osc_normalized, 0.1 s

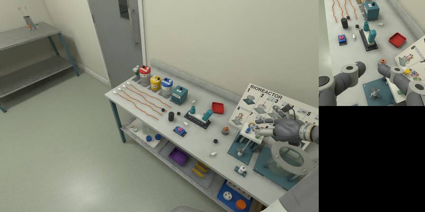R 567 -126 307, 56 55 -62, 72 -69 4, 21, tips 0 -23 176, 30 125 157, 0 21 178, -30 125 157. Base. Camera 18 179 878, 67 20 -72, 28 -96 0

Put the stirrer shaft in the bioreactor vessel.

[0.021, -0.068, -0.100, -0.036, 0.041, -0.065, 0.72, 0.000, 0.000, 0.000, 0.000, 0.000, 0.000, 0.000, 0.000, 0.000, 0.000, 0.000, 0.000, 0.000, 0.000, 0.000]
